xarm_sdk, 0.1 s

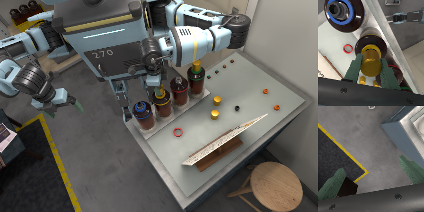R 379 -197 287, 0 0 -100, 0 100 0, 110. L 313 179 241, 0 0 -100, -96 29 0, 35. Base. Camera 811 207 910, -53 -5 -85, 13 98 -14
right.set_servo_cartesian([378.8, -197.4, 286.7, 180.0, -0.1, 179.9])
right.set_gripper_position(850)
left.set_servo_cartesian([312.9, 178.8, 241.2, 179.9, -0.1, -106.9])
left.set_gripper_position(270)
base.move(0.0, 0.0, 0.0)

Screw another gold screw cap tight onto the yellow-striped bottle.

right.set_servo_cartesian([378.9, -197.3, 286.5, 180.0, -0.1, 179.9])
left.set_servo_cartesian([312.9, 178.8, 238.7, 179.9, -0.1, -113.4])
left.set_gripper_position(0)
base.move(0.0, -0.1, 0.0)
